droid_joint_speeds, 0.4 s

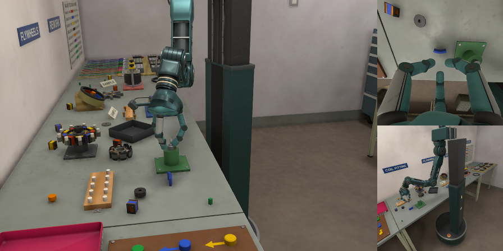R joints -63 18 102 -10 -80 -167, 302 392 914, 1 0 -100, -67 -74 -1, 25, tips 0 -21 152, 18 10 152, -18 10 152. Torso joints 727. Base. Camera 621 1320 1321, -36 -87 -34, -92 39 -2

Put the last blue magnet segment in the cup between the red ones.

[0.00, -0.03, -0.05, -0.01, 0.07, 0.02, 0.83, 0.000, 0.000, 0.000, 0.000, 0.000, 0.000, 0.000, 0.000, 0.000, 0.000, 0.000, 0.000, 0.003]
